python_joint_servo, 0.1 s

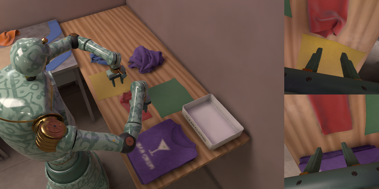R joints 65 21 -61 88 106 -130 12, 508 -111 914, 1 0 -100, 100 1 1, 47. L joints 82 37 -87 99 110 -105 6, 482 166 912, 0 1 -100, -100 -2 0, 45. Torso joints 335. Base. Camera 198 -813 1984, 27 58 -77, 89 -45 -3
right.servo_j([1.142, 0.371, -1.064, 1.544, 1.854, -2.273, 0.216])
right.gripper.move(0.047)
left.servo_j([1.427, 0.642, -1.511, 1.727, 1.915, -1.828, 0.110])
left.gripper.move(0.045)
torso.move(0.335)
base.move(0.000, 0.000, 0.000)

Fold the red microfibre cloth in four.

right.servo_j([1.085, 0.346, -1.048, 1.550, 1.791, -2.265, 0.214])
left.servo_j([1.392, 0.608, -1.524, 1.720, 1.864, -1.799, 0.130])
